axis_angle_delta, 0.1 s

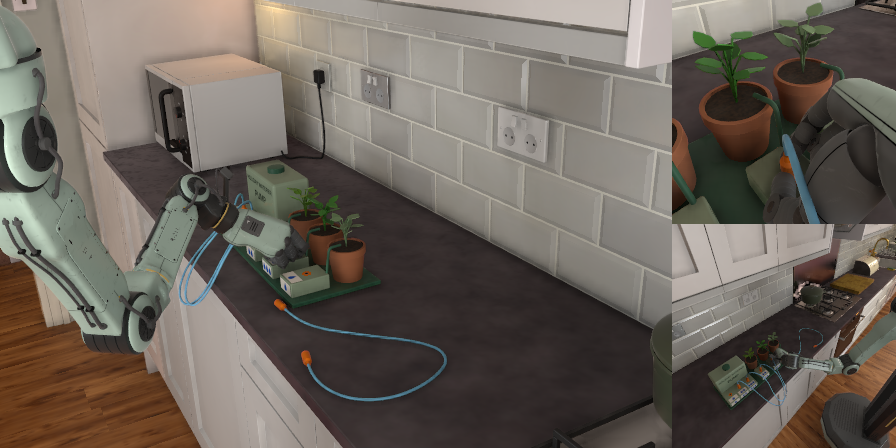R 697 214 41, 57 17 -80, 28 -96 0, 0, tips 23 42 127, 25 69 131, 8 54 76, -14 52 67. Base. Camera -238 -924 711, 64 67 -38, 71 -70 -6

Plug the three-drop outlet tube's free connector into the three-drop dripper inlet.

position: -0.2 -0.1 0.0; rotation: -0.29 0.94 -0.19 0.2; gripper: 0.0; thumb: 0.0 -0.1 0.0; index: 0.0 0.2 -0.2; middle: 0.0 -0.2 0.9; ring: 0.0 -0.3 0.9
base: 0.0 0.0 0.0
